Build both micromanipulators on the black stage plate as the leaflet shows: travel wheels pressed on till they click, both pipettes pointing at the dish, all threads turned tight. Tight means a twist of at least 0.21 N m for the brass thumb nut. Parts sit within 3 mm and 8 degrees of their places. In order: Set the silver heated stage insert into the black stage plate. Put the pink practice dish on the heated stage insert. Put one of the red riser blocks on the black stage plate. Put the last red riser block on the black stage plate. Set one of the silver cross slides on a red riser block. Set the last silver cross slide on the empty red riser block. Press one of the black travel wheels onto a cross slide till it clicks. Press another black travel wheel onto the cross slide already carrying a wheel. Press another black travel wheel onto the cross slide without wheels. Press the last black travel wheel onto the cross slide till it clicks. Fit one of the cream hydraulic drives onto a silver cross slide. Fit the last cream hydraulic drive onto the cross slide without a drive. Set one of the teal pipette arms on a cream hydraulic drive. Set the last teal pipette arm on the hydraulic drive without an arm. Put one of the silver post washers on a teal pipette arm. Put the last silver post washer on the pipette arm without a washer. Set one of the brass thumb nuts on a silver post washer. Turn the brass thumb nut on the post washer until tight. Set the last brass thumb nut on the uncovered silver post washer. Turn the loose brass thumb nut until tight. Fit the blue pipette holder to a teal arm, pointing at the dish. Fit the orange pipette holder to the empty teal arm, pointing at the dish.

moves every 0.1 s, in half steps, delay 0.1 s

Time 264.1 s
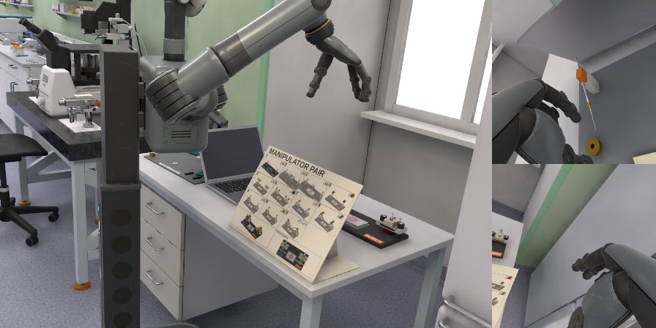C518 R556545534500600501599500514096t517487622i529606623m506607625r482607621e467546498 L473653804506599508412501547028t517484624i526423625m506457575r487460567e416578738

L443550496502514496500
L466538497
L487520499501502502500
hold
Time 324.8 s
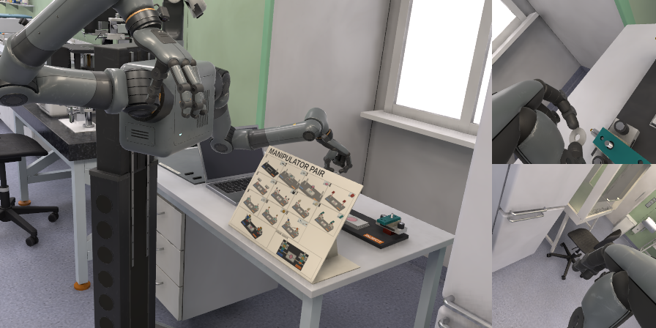C518 R470545475500600500582500442096t517487622i529606623m506607625r482607621e380546510 L594646678499600501404500471008t517472608i525440609m506455563r486457556e487622695

L499540494
hold
hold
L500500502
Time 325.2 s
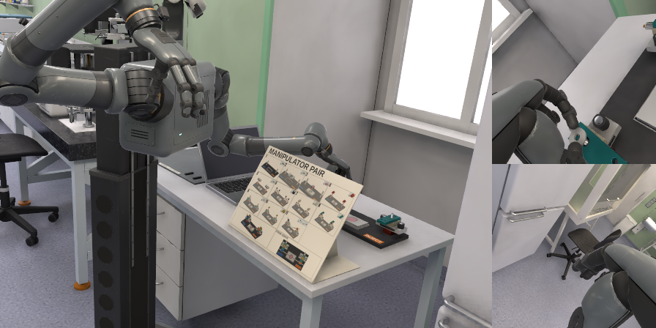C518 R470545475500600500582500442096t517487622i529606623m506607625r482607621e380546510 L595653677500600500404500471008t517472608i525440609m506455563r486457556e486623695

hold
L502500502500500498500
L504502503
L502504502
hold
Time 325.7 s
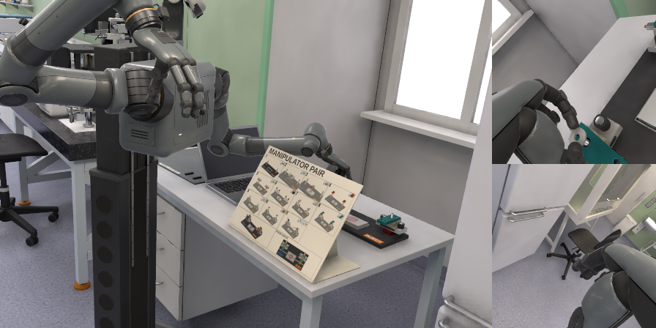C518 R470545475500600500582500442096t517487622i529606623m506607625r482607621e380546510 L595654677501600500404501471008t517472608i525440609m506455563r486457556e486623695

L500504500
L500506500
L500508500
L500508500
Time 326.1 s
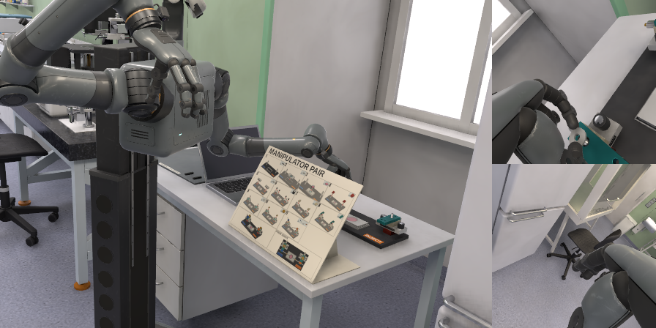C518 R470545475500600500582500442096t517487622i529606623m506607625r482607621e380546510 L595655677501600500404501471008t517472608i525440609m506455563r486457556e486623695

L500510500
L500510500
L500510500
L500510500
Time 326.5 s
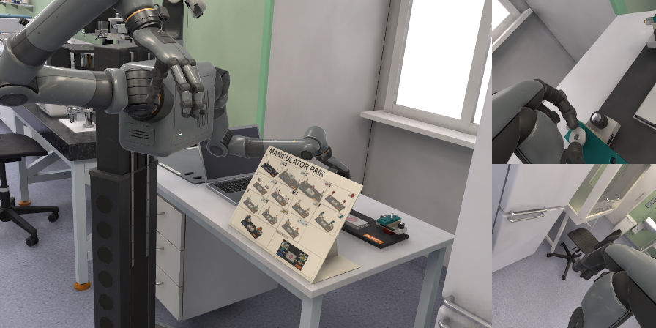C518 R470545475500600500582500442096t517487622i529606623m506607625r482607621e380546510 L595657677501600500404501471008t517472608i525440609m506455563r486457556e485623694

L500512502
L500510502
hold
hold
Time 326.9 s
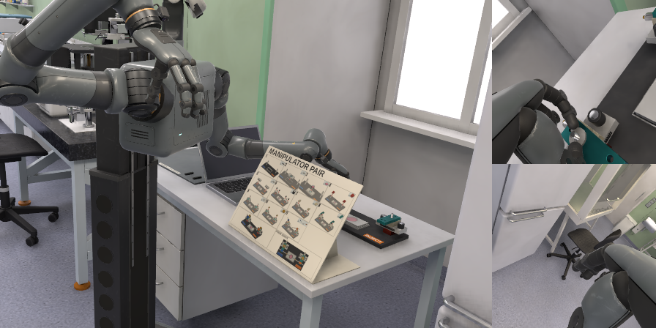C518 R470545475500600500582500442096t517487622i529606623m506607625r482607621e380546510 L595659678501600500404501471008t517472608i525440609m506455563r486457556e485624694

L500502500t501498499i500504498
Lt500501500i500501500
Li500499500
Lt500502500i500498500
Lt500503500i500497500
Lt500504500i500496500
Lt500507502i501490500m500501504r500502504
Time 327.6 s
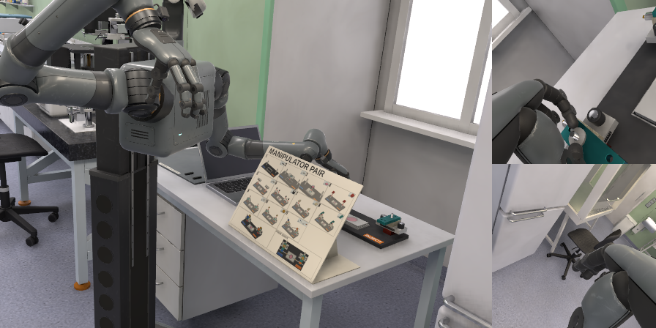C518 R470545475500600500582500442096t517487622i529606623m506607625r482607621e380546510 L595659678501600500404501471012t517475608i525438609m506455563r486457556e485624694

Lt500505500i501490500m500500506r500501505
Lm500500506r500501505
L500502500i500499500m500500506r500501505
L500490500t501499500i500502500m500501506r500502506
